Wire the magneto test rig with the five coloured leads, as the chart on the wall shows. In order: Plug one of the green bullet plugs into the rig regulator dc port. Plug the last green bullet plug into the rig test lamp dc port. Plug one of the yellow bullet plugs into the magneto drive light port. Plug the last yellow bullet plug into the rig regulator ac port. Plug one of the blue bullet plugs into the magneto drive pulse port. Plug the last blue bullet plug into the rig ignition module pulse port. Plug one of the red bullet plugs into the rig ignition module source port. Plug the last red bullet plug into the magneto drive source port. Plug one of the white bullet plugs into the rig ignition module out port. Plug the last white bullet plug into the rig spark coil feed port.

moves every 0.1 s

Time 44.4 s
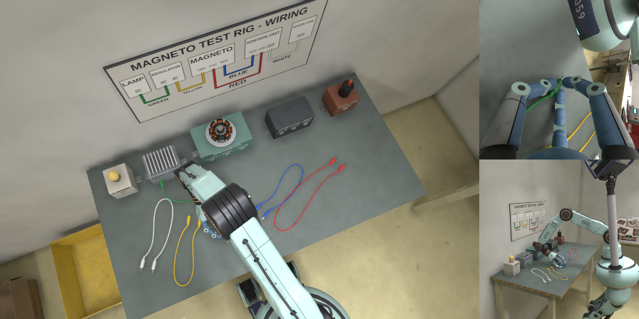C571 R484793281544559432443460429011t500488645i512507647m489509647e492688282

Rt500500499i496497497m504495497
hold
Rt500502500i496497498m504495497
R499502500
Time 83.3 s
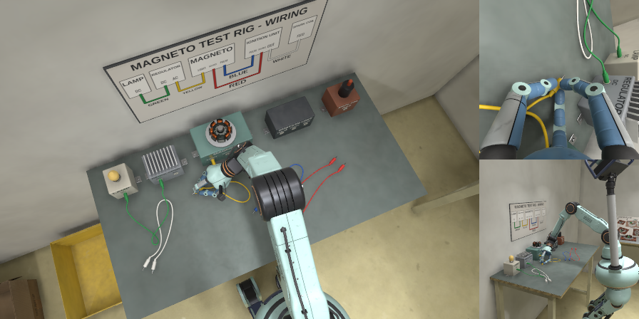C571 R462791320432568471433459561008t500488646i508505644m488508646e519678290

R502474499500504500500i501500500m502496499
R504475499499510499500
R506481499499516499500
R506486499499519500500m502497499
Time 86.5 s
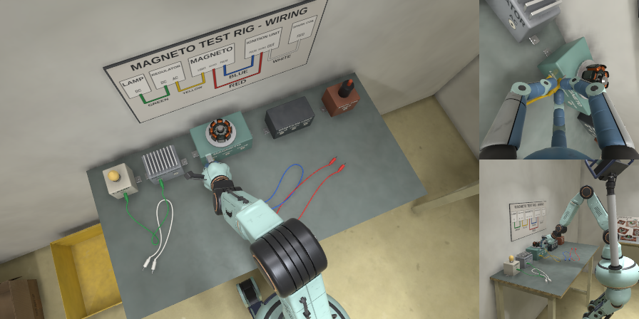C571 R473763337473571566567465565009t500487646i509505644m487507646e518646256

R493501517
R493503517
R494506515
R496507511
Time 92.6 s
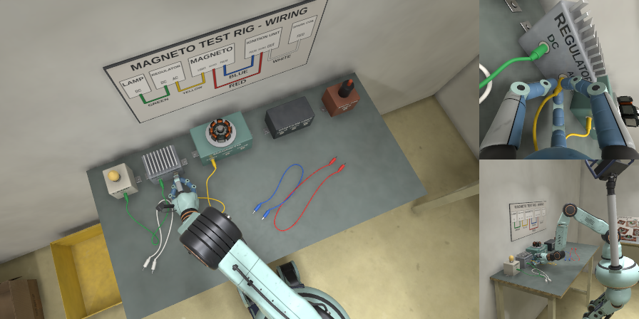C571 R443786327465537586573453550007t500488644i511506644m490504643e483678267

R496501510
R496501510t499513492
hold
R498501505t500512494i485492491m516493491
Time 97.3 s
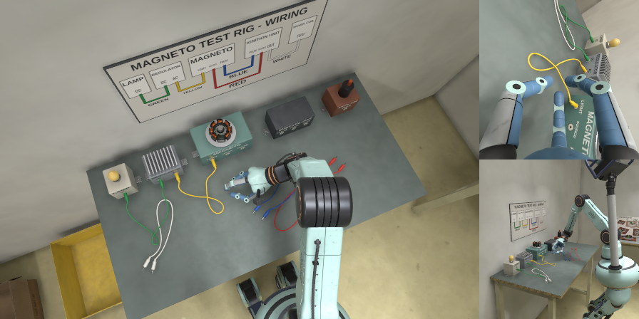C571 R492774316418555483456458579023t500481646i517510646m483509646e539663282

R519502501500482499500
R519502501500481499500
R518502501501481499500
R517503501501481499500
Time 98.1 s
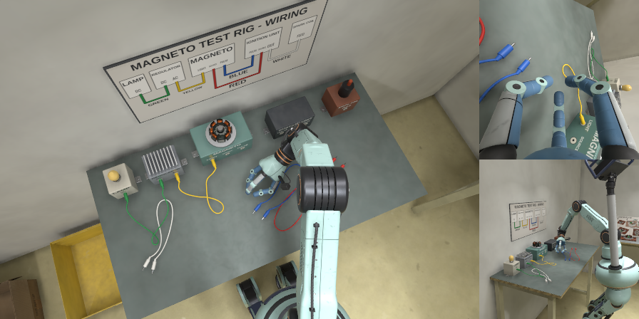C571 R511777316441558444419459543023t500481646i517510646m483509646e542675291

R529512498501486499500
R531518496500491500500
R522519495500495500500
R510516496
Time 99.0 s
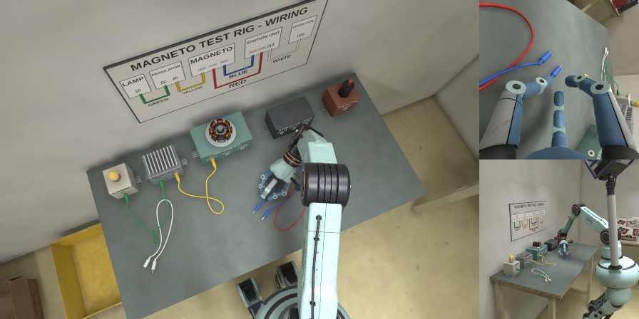C571 R522786313448559438415460533023t500481646i517510646m483509646e546683296

R492506486
R490508484500501500500
R490510485500502500500
R492512488
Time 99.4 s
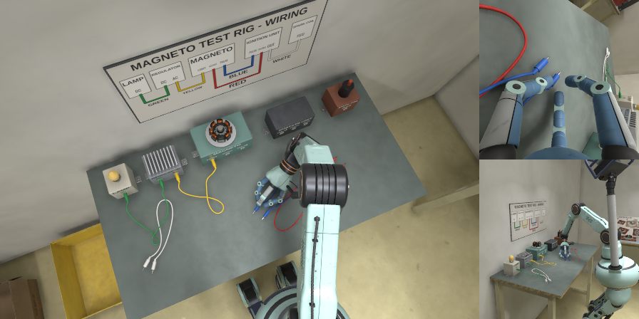C571 R518789307447559439415459535023t500481646i517510646m483509646e544681295

R494513492t500503500i497498500m503499500
R497509497t500503499i496498499m504498499
R499505499t500504500i497498500m503498500
R500503500t500503501i496498500m503498501
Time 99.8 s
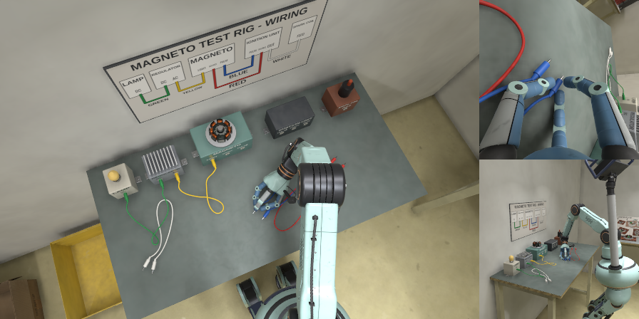C571 R516793305447558439416459535015t500485645i514508646m487508646e543683296

R500503501i497498501m502498501
Rt500497501i499499500m499499500
Rt500500499i497498498m502496498
Ri496498497m504495497
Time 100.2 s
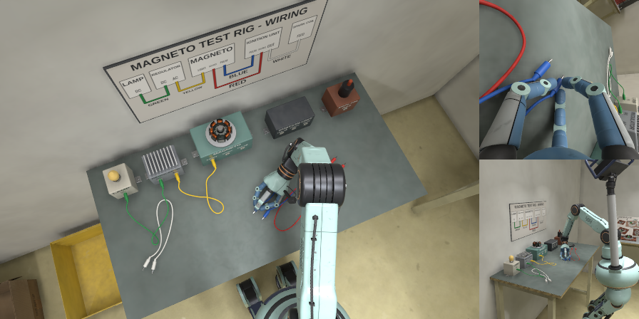C571 R516793305447558439416460535011t500487645i511507646m488509646e543683296

Rt500502500i496498498
hold
hold
R499500501
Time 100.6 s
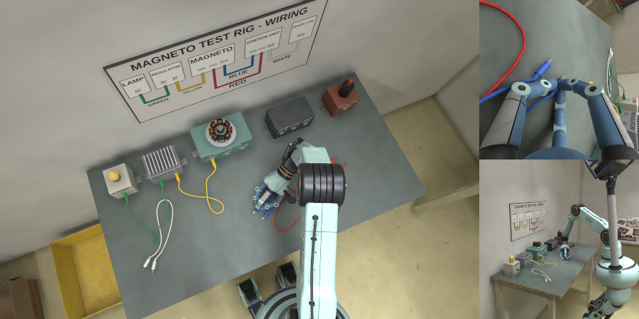C571 R516793305447558439415460535007t500488645i507505644m489509646e543683296

R499496501
R498486503
R496477505500501500500i501500501m502496499
R495474509500507499500
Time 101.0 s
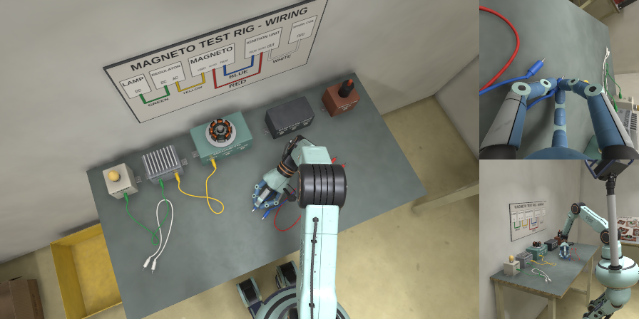C571 R515788306446559439416460535007t500487646i507505644m489508646e543679294

R495476512501513499500
R497482511501517499500
R499488509501518499500
R499491508501518499500
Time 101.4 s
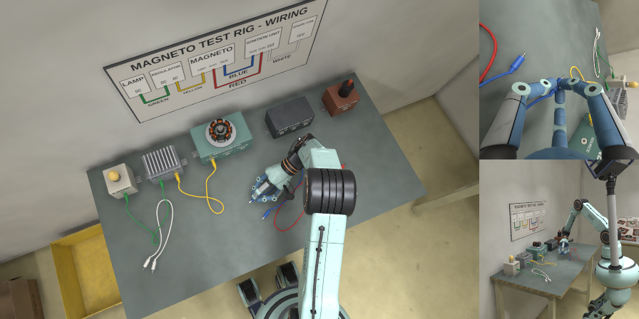C571 R513779311435561454425461553008t500487646i508505645m489508646e545671289

R499491507501518499500
R498492506500518499500
R498492506500518499500
R498493507501518499500
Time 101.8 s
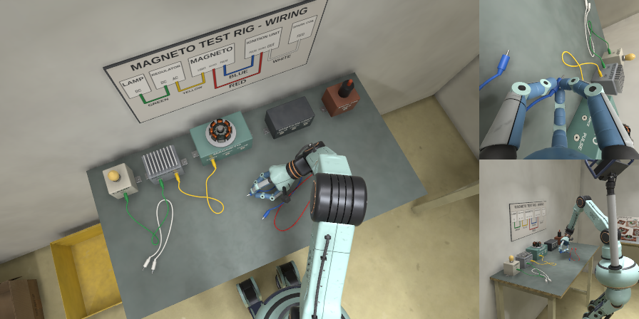C571 R512776314427562471439461569008t500487646i508505645m489508646e547665284

R498493508501519499500
R498493507500518499500
R498493507500518498500
R498493508500518498500
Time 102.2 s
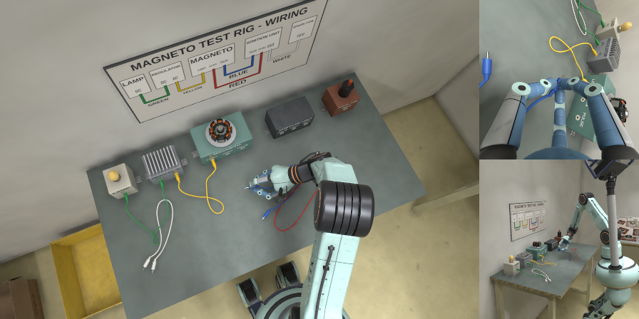C571 R511773319423564495463462585008t500487646i508505645m489508646e547659278

R497493508500518499500
R497494508500518499500
R497494508500518498500
R497494508500518498500
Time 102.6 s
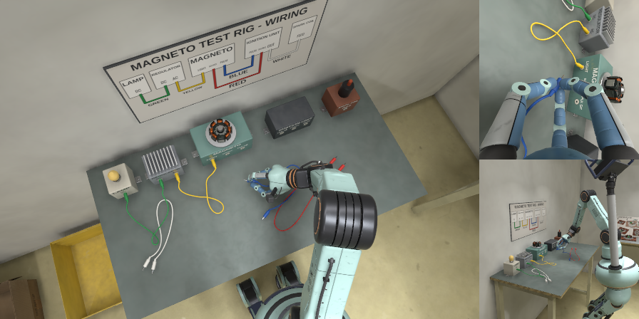C571 R510770323426565516486462592008t500487646i508505645m489508646e545653272

R497494508500519498500
R497494508500519499500m501496499
R497494508500518499500
R497495509499518498500
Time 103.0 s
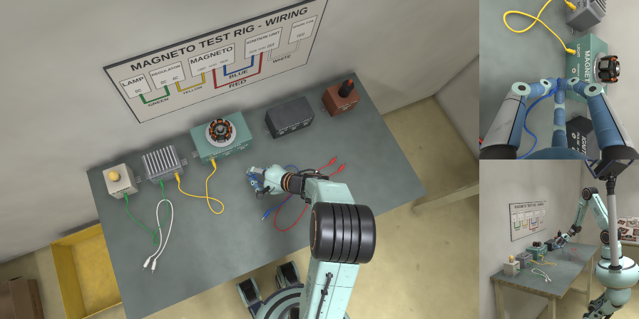C571 R509767327434567535512463592008t500487646i508505645m488508646e542648265

R497495509499518498500
R496495509500518499500
R497496509500518499500
R497496509499519499500
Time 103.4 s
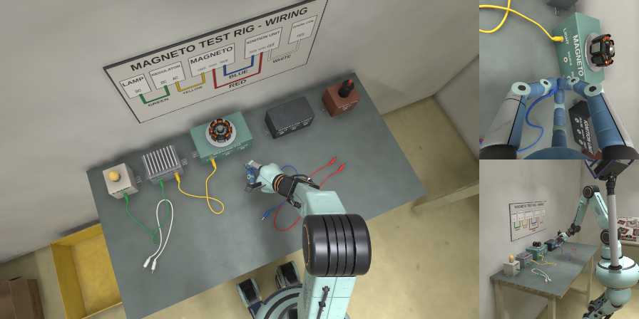C571 R508765332448568551536463586008t500487646i508505645m488507647e537645260

R496496509499518499500
R495496510499518499500
R495496512499518498500
R494496517499517499500
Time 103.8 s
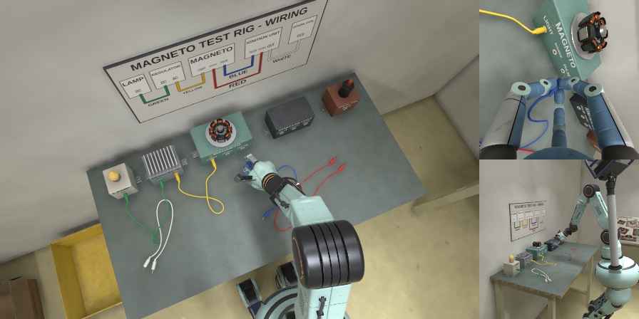C571 R506764337464570562557464574008t500487646i508505645m488507647e533643256

R492496521499514500500
R492498522500508500500
R493501519500503499500
R496501511
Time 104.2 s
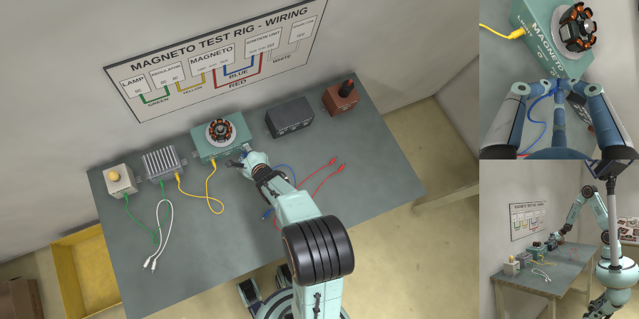C571 R503763346473571565566465566008t500487646i508505645m488507647e530645259

hold
hold
hold
hold
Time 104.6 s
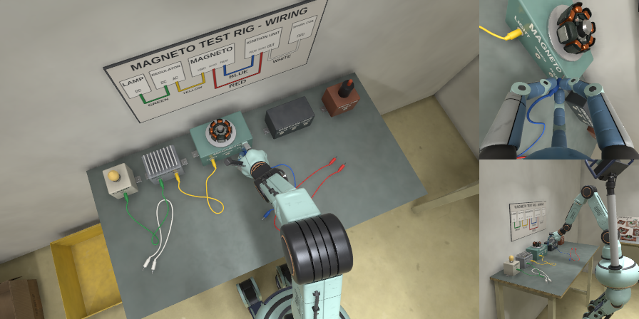C571 R503763347473571565566464566008t500487646i508505645m488507647e529646259

R498500508
R495501515
R494502517
R494503517
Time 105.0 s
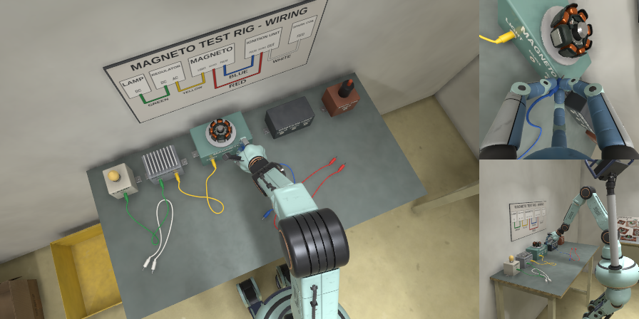C571 R501764352473571565566464566008t500487646i508505645m488507647e529647262

R495505515
R496507511
R498507505
R499507501m502498499
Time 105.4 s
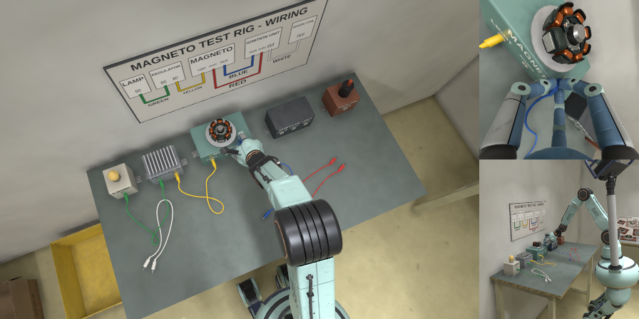C571 R499766357473571565566464566008t500487646i508505645m488507647e527651266

R500505500t500501500m501499500
R500504500t500499500i501501500m499501500
R501504499t500496500i503502500m496501500
R501505498m496501500
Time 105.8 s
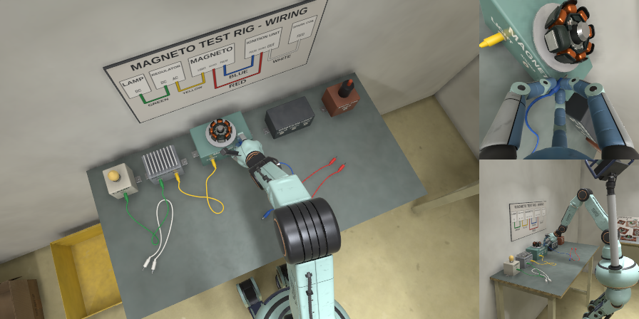C571 R499768356473571565566464566010t500486646i510505645m489509646e527651267

R501505498
hold
R500503499m498500501
R500503500m498500501
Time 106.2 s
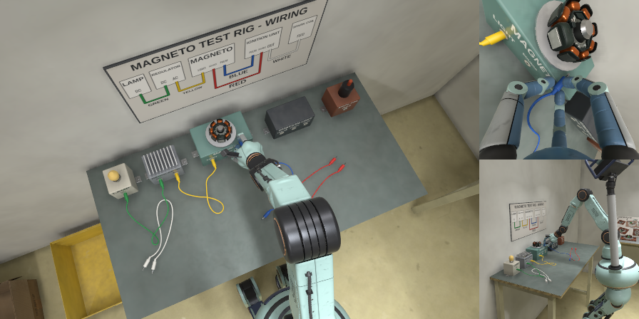C571 R500769356473571566566464566016t500483646i513508646m486509646e527652268

hold
Rt500501500i497498499
R500503500500500501500t500499500i500500501m501499499
R500504500506500503500t500503499i496498498m506496497
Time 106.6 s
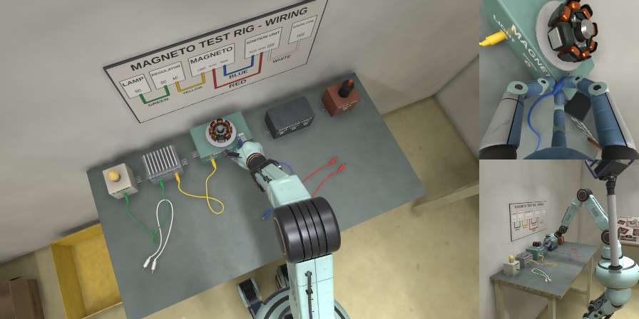C571 R500769355472569567567464565017t500483646i514508646m485508646e527652268

R500505501512500505500t500504498i494497497m508496496
R500504501509500504500m506497497
R500502501504500501500t500502499
hold
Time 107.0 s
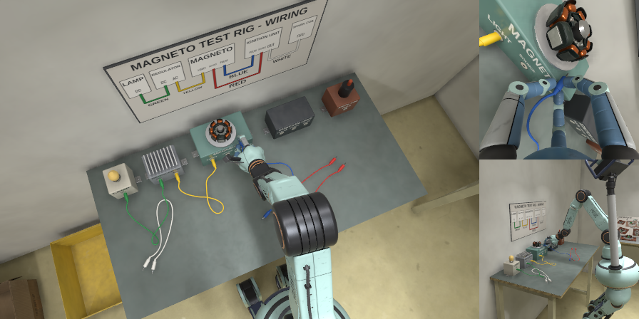C571 R500769356470560574569460561013t500486645i514508646m487506645e527654270

hold
hold
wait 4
R499499501
R499498501
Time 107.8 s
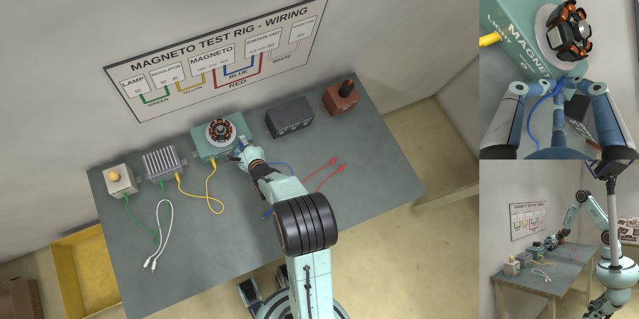C571 R500769356470560574568460561013t500486645i513507645m487506645e527654270

R502498495i495497498m506498498
R508500483502500501500t500503499i494496497m507497497
R512509476506500503500t500504498
R512521478512500505500t500505498i493496497m507496497
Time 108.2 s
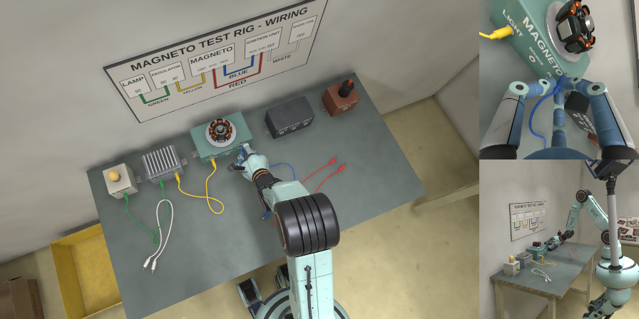C571 R503771348468554578570458558010t500486645i511506644m489506645e528653270

R510529485516500507500t500506497i492496496m508495496
R507531493517500507500t500507497m508494495
R505529498514500505500t500508497i492496496m509493495
R501525502509500503500t500509496i491495495m510493494
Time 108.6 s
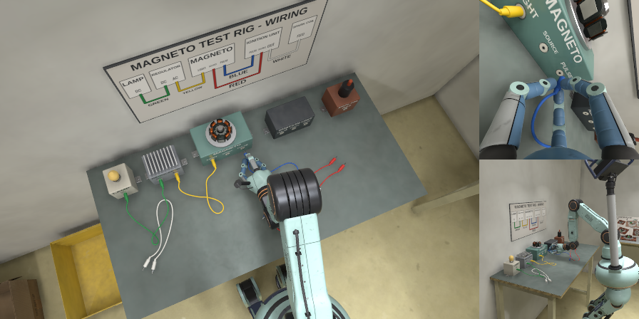C571 R506783346464534587573453549008t500487645i510506644m489506645e526673288

R499517502505500502500i490494494m511492493
R499508502t500510495i489494494m512491492
Rt500511494i489493493m513491491
Rt500512494i488493493m514490491
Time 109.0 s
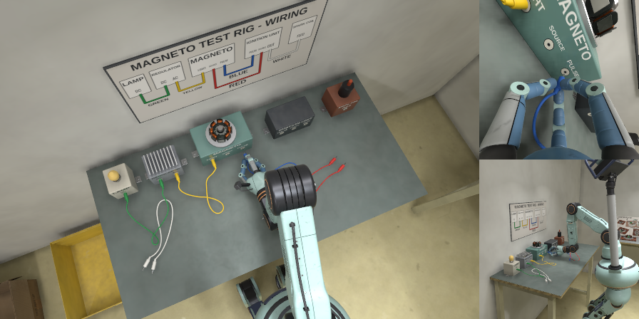C571 R506786347464531588574452547007t500487645i509505644m490505644e526680292

Rt500512493i487493492m515489490
R500500500498500500500t500513493i486492491m515489489
R500499502496500499500
R500497503495500498500
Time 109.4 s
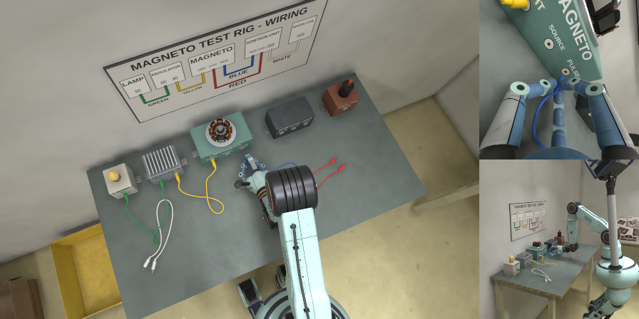C571 R506786347464534587574453549007t500487645i509505644m490505644e526678292

R499497503495500497500
R499498503496500498500
R499499503
R499500503t500514492i487492491m515488489
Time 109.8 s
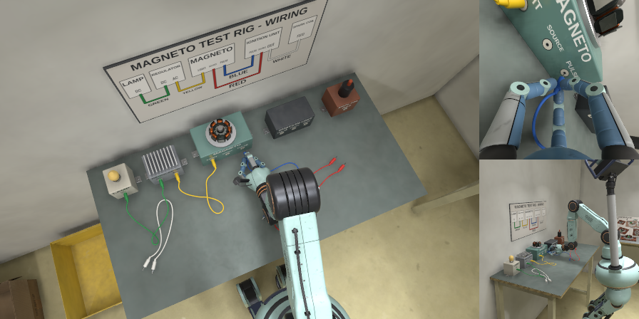C571 R505786348465539585573454551007t500487645i509505644m490505644e526674289

R498500504
R498500504
R498500504
R498501505
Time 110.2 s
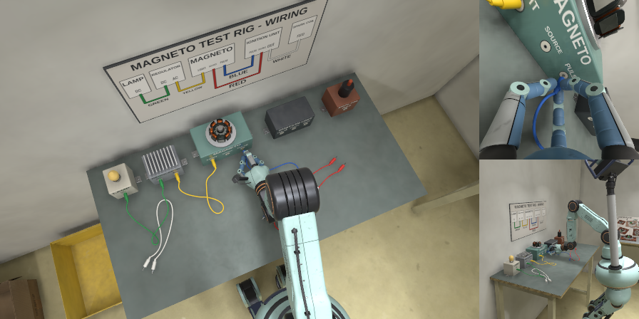C571 R504786350465539585573454551007t500487645i508505644m489505644e526674289

R498500506
R498500507
R497500509
R497500508i488492492m515487489
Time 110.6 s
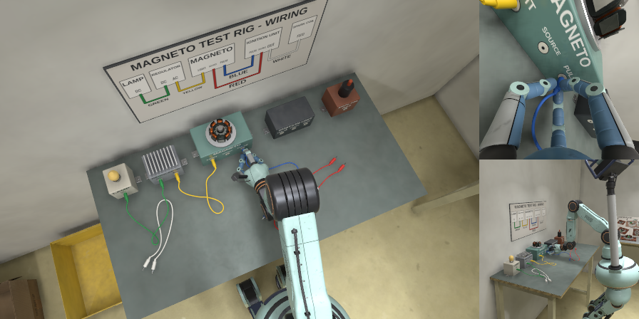C571 R504786352465539585572454551007t500487645i508505643m489504644e525674289

R496500509
R496501509
Ri490492494m516489490
hold
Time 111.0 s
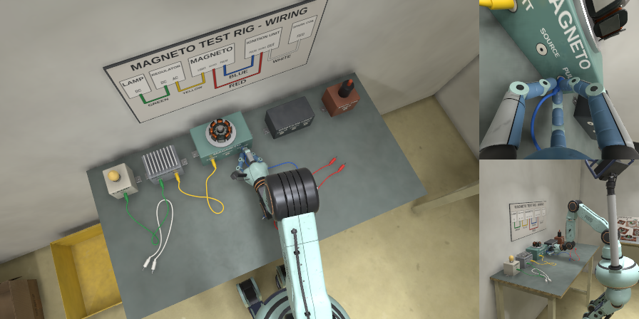C571 R503786353465539585572454551007t500487645i508505643m488503644e525674289

R500500502
R500500500
R501501498
R501500497
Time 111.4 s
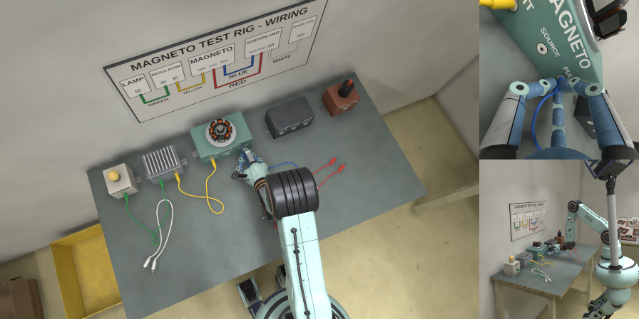C571 R503786352465539585573454551007t500487645i508505644m489504645e525674289

R501500497
hold
Rm515487488
hold
R501500498t500508496i495495496m508493495
R501500499t500501500i499500500m500500501
Rt500498500i502501500m498501500
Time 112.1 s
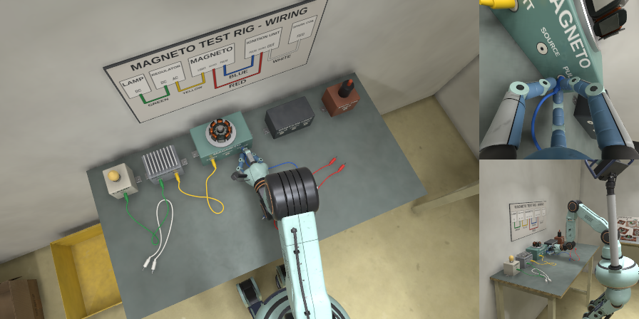C571 R504786352465539585573454551009t500486645i509505645m488505646e525674289

R500500499t500498500i502501500m498501500
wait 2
Rt500501499
R501500499
R502499497
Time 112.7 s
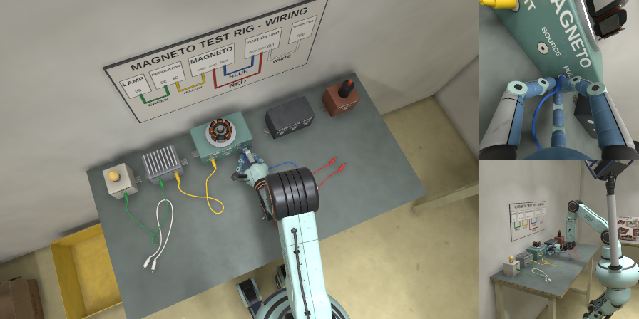C571 R504786352465539585572454551012t500485645i511506644m486506645e525674289

R503497494499499500500
R504495490498499499500
R504492488495500498500t500498501i504502501m498502500
R505488486492500497500t500497502i505503502m498503501
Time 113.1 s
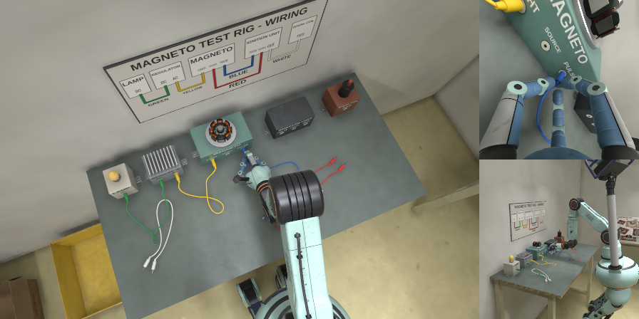C571 R505783347465544583571455554015t500484645i512507645m486506645e527670286

R507486485493498497500t500496502i505503502m497503501
R508486485496494498500
R509488487498489499500m499502501
R509491490499485500500i501501500
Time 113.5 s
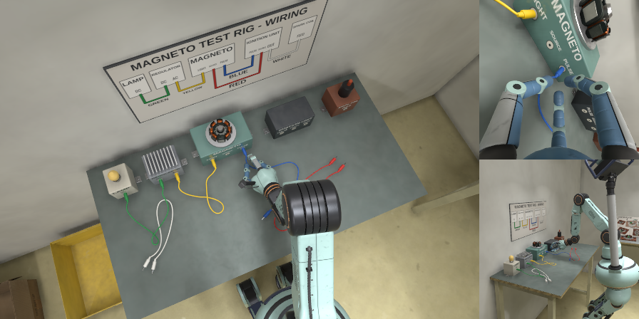C571 R508778342460550577565456562022t500480647i516509646m484509646e532661279

R509494491499482500500
R508496491499480500500
R507497492499480500500
R508497493499481500500
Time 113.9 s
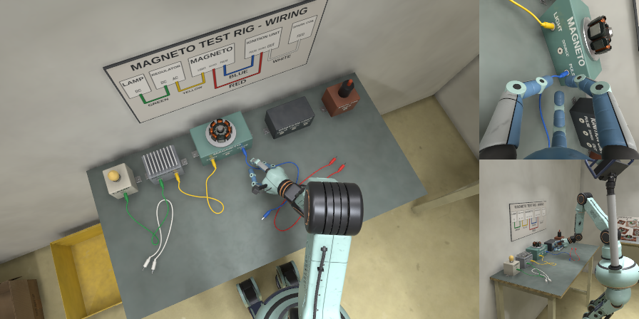C571 R512776337438551560542457580023t500480647i516510646m483510647e542659279

R508498492499481499500
R507499492499481499500
R507499493499480500500
R508499493499481500500
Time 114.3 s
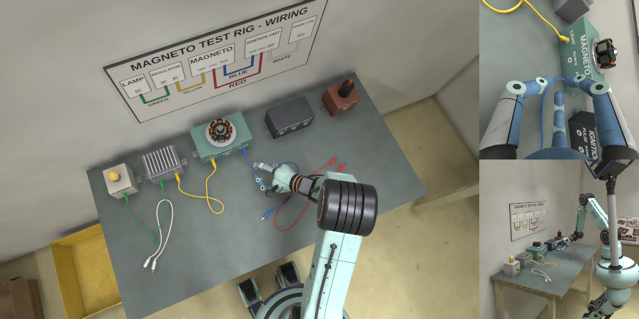C571 R515775332425552540517458589023t500480647i516510646m483510647e549660279

R508499493500481499500
R507499492500481499500
R507500492499481499500
R507500493499481499500
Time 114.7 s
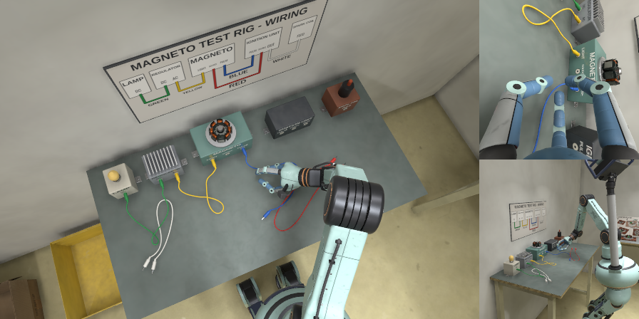C571 R518775328418554517491458590023t500480647i516510646m483510647e554663281

R507500493500481499500
R507501492500481499500
R506501492500481499500
R506501492500481499500
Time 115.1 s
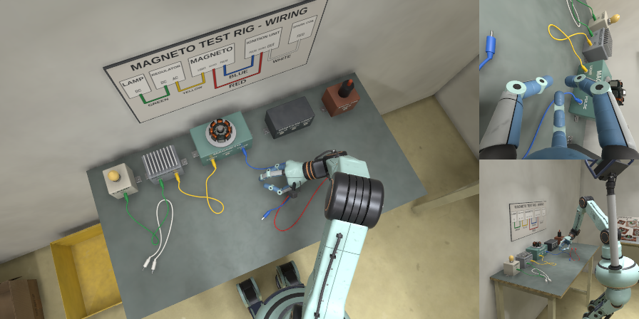C571 R521775324417556493465458584023t500480647i516510646m483510647e555667284

R506501492500481499500
R506502492500482499500
R505502492500481499500
R505502493500481499500
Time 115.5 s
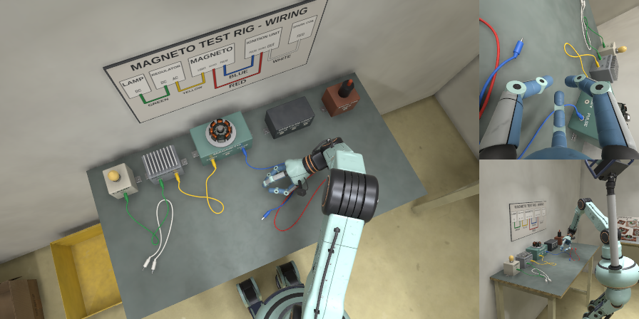C571 R524776320423557470442459570023t500480647i516510646m483510647e555671287

R505503493500481499500
R505503492500481500500
R505504491500481500500
R505505491501482499500
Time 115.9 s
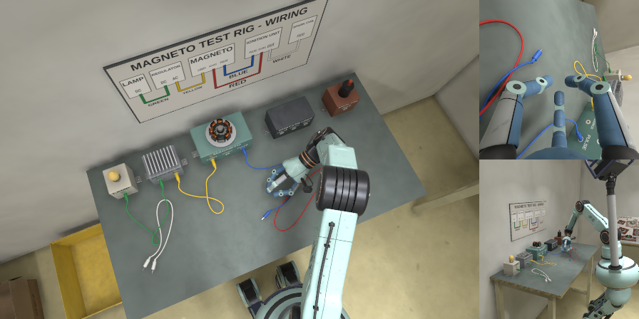C571 R527778315435558450424459551023t500480647i516510646m483510647e553675291

R505507489501482499500
R506510486501483499500
R505514485500487499500
R502517486500494500500
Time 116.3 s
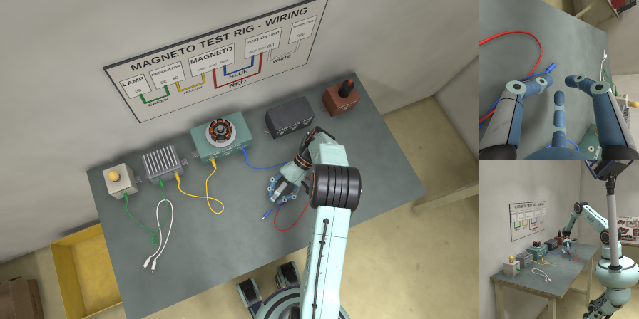C571 R529783309448559438415460533023t500480647i516510646m483510647e550679293

R501514491500498500500
R500506496
hold
hold
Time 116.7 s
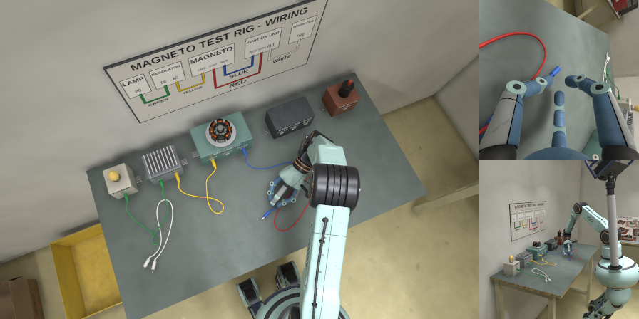C571 R529785307449559438414460532023t500480647i516510646m483510647e550680294

hold
R497502495502502498500
R494503490505503495500
R493503487508504493500
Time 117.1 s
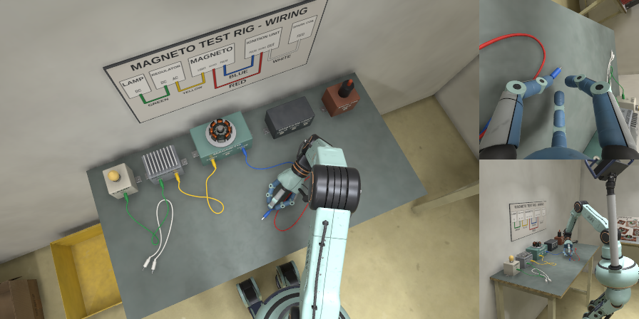C571 R528786305450564442414462533023t500480647i516510646m483510647e549677292

R493504487509505491500
R493506488509504492500
R493508489507503494500
R494510490
